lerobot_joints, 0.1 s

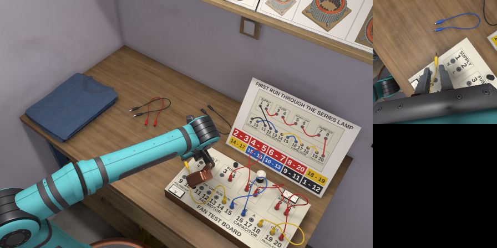R joints 54 -16 113 21 83 89, 378 -300 154, 30 21 -93, 57 -82 0, 21. Camera -350 -359 1153, 66 6 -75, 9 -100 -1
{"j1.pos": 54.1, "j2.pos": -16.4, "j3.pos": 113.2, "j4.pos": 21.4, "j5.pos": 83.2, "j6.pos": 88.9, "grip.pos": 19}

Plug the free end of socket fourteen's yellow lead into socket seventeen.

{"j1.pos": 55.6, "j2.pos": -17.8, "j3.pos": 118.0, "j4.pos": 28.2, "j5.pos": 76.7, "j6.pos": 93.1, "grip.pos": 19}
